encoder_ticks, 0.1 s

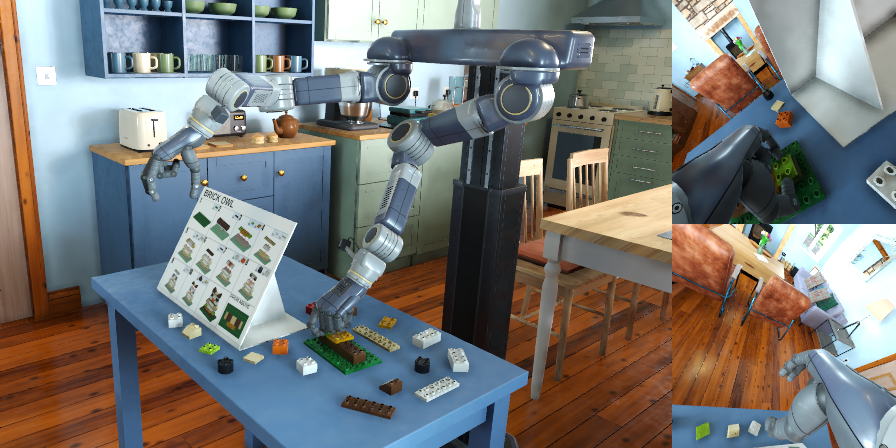R joints 17 86 -81 51 50 -74 59, 711 -168 341, 0 0 -100, 92 -38 0, 60, tips 15 10 124, 24 84 125, 6 84 125, -10 40 67, -21 39 60. L joints -75 62 131 81 -11 -29 -70, 448 26 23, -2 -9 -100, -100 8 1, 16, tips 17 -25 107, 18 -67 108, 7 -45 63, -10 -43 56, -22 -42 51. Torso joints 666. Base. Camera 1239 975 641, -62 -73 -28, -77 64 3
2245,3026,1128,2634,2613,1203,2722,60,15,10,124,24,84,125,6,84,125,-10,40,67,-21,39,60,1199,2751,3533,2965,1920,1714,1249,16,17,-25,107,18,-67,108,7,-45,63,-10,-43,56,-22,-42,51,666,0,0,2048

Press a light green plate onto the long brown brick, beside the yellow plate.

2242,3026,1128,2627,2614,1205,2719,60,15,10,124,24,85,125,6,84,125,-10,40,67,-21,39,60,1219,2746,3539,2937,1899,1725,1254,0,19,-48,96,21,-47,97,7,-45,63,-11,-43,56,-22,-42,51,665,0,0,2048
